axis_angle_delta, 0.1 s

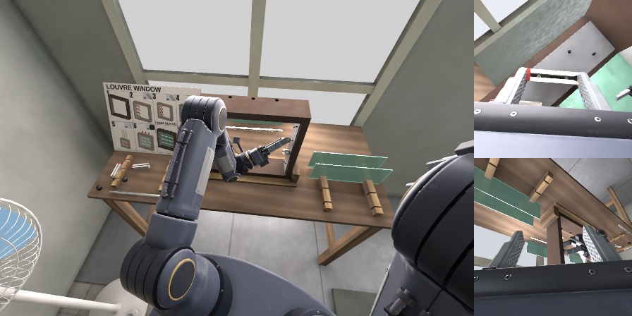R 425 -243 377, 22 38 -90, -87 50 0, 81. L 579 80 200, 62 -68 39, -67 -21 71, 69. Base. Camera 43 30 750, 57 24 -78, 39 -92 0

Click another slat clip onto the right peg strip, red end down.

right position: 0.0 0.0 0.0
left position: 0.2 -0.3 0.0; rotation: 0.16 -0.32 -0.93 0.5; gripper: 6.0
base: 0.0 0.0 0.0
